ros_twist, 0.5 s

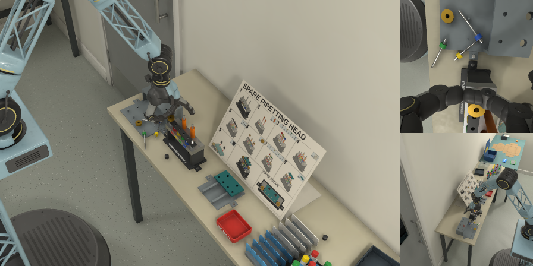R 602 -123 115, 0 0 -100, 100 2 0, 0, tips 0 -15 159, 30 105 171, 0 4 158, -30 105 171. Base. Camera -88 -1351 1509, 39 57 -72, 82 -57 0

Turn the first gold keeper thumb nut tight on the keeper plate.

twist: {linear: {x: 0.099, y: 0.004, z: -0.001}, angular: {x: 0.00, y: 0.00, z: 0.00}}
gripper: {position: 0.000}
thumb: {thumb_x: 0.000, thumb_y: 0.018, thumb_z: -0.014}
index: {index_x: 0.000, index_y: 0.007, index_z: -0.005}
middle: {middle_x: 0.000, middle_y: -0.024, middle_z: -0.017}
ring: {ring_x: 0.000, ring_y: 0.008, ring_z: -0.005}
cmd_vel: {linear: {x: -0.001, y: 0.000}, angular: {z: -0.002}}
